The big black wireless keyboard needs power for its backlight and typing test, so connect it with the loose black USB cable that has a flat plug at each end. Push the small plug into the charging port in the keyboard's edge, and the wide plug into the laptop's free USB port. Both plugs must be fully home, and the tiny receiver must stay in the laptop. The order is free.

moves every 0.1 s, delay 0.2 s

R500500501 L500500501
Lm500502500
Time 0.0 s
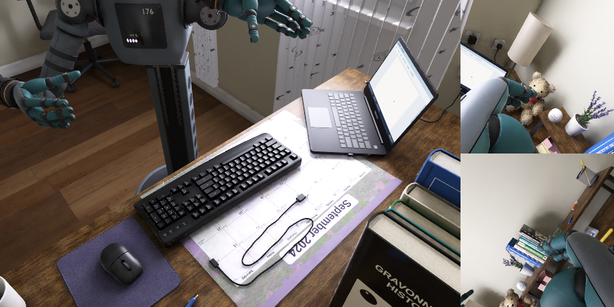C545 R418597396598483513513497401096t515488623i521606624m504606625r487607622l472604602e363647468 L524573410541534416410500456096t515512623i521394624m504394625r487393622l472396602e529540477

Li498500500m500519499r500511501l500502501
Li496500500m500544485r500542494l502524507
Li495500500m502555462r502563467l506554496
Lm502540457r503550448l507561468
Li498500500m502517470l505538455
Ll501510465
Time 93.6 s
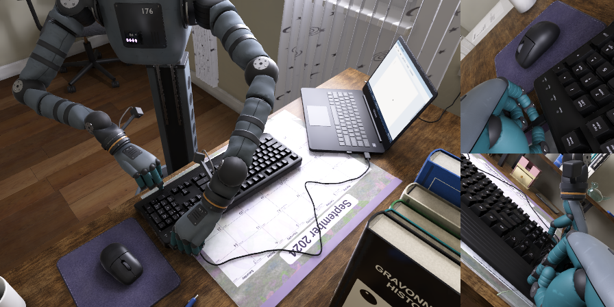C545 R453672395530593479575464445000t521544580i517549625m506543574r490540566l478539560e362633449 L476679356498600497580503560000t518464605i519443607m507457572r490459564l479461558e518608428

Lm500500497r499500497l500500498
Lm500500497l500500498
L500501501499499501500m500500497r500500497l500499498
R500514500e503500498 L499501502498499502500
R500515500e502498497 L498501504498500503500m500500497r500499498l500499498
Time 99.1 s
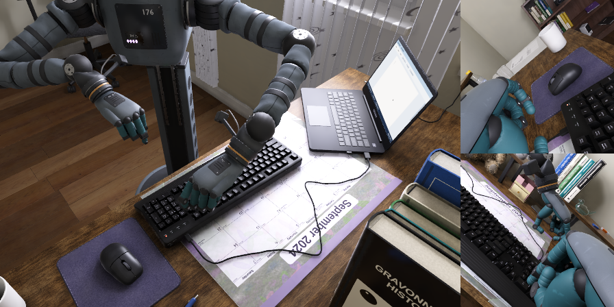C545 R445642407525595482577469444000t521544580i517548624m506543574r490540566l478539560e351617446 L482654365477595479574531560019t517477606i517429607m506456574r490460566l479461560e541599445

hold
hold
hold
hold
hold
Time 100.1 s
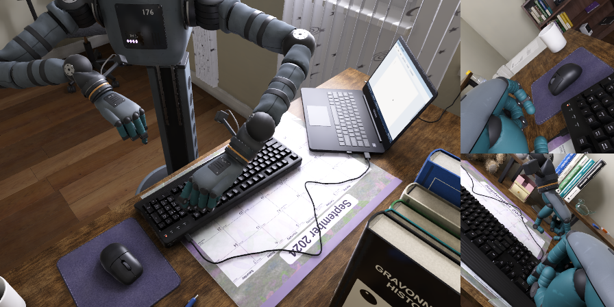C545 R445642407525595482577469444000t521544580i517548624m506543574r490540566l478539560e350617446 L482654365477595479574531560019t517477606i517429607m506456574r490460566l479461560e541599445

hold
hold
hold
hold
hold
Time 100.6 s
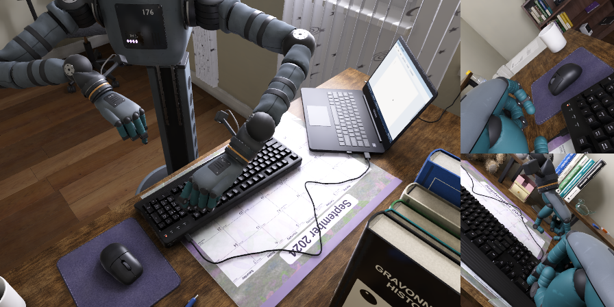C545 R445642407525595482577469444000t521544580i517548624m506543574r490540566l478539560e350617446 L482654365477595479574531560019t517477606i517429607m506456574r490460566l479461560e541599445

done
